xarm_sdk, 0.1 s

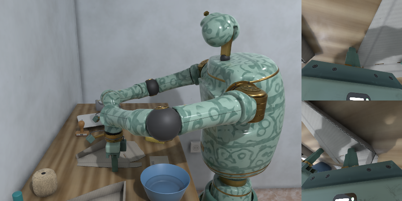R 528 -14 866, -16 44 -88, -10 -90 -43, 0. L 523 156 862, 0 3 -100, -1 -100 -3, 0. Base. Camera 426 1004 1426, -4 -94 -33, -100 4 1
right.set_servo_cartesian([527.8, -14.3, 866.2, -154.2, 10.9, -1.0])
right.set_gripper_position(0)
left.set_servo_cartesian([523.4, 155.7, 862.3, -178.1, 0.1, -0.7])
left.set_gripper_position(0)
base.move(0.0, 0.0, 0.0)

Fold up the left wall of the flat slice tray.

right.set_servo_cartesian([527.3, -14.2, 857.9, -154.5, 11.3, -1.1])
left.set_servo_cartesian([522.9, 155.7, 856.8, -178.0, 0.5, -0.7])
